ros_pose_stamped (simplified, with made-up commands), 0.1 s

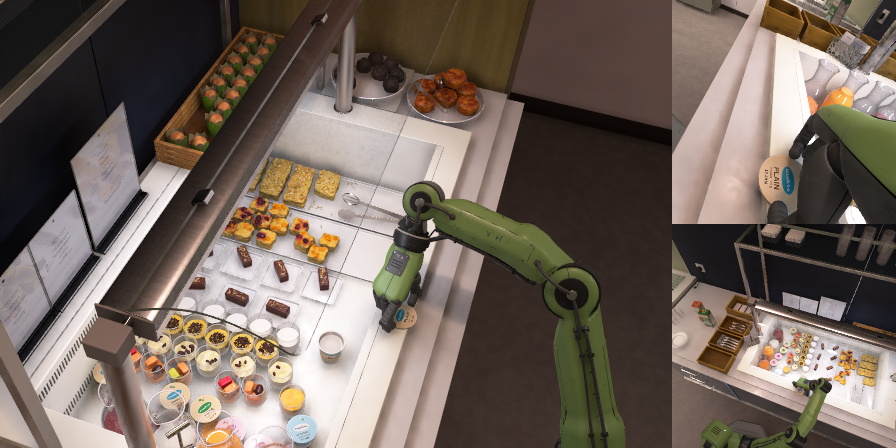R 433 -371 180, -15 8 -99, 45 89 0, 31, tips 16 15 108, 16 79 109, 6 44 68, -10 40 59. Camera 469 440 1283, 8 -67 -73, -98 -17 5
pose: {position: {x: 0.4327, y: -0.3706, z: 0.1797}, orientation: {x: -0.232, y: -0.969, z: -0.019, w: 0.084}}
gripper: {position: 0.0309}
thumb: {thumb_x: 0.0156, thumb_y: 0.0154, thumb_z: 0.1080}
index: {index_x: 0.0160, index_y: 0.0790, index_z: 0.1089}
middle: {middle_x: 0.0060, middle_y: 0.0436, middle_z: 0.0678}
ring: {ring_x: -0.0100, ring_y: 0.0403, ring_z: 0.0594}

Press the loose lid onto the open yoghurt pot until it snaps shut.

pose: {position: {x: 0.4328, y: -0.3708, z: 0.1831}, orientation: {x: -0.240, y: -0.967, z: -0.020, w: 0.084}}
gripper: {position: 0.0158}
thumb: {thumb_x: 0.0154, thumb_y: 0.0187, thumb_z: 0.1077}
index: {index_x: 0.0158, index_y: 0.0742, index_z: 0.1084}
middle: {middle_x: 0.0060, middle_y: 0.0435, middle_z: 0.0657}
ring: {ring_x: -0.0100, ring_y: 0.0413, ring_z: 0.0586}
